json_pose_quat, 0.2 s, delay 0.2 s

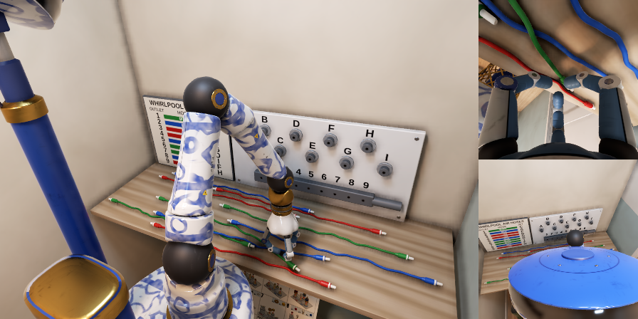R 350 -96 916, -13 -10 -99, 19 -98 7, 21, tips 0 -19 133, 16 9 133, -16 9 133. Base. Camera -286 -366 1655, 73 46 -50, 50 -87 -7
{"arm": {"position": [0.350, -0.096, 0.916], "rotation": [0.042, 0.992, 0.095, -0.071], "gripper": 0.021, "thumb": [0.000, -0.019, 0.133], "index": [0.016, 0.009, 0.133], "middle": [-0.016, 0.009, 0.133]}, "base": [0.000, 0.000, 0.000]}

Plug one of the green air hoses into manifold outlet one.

{"arm": {"position": [0.349, -0.096, 0.887], "rotation": [0.042, 0.996, -0.003, -0.079], "thumb": [0.000, -0.018, 0.133]}}
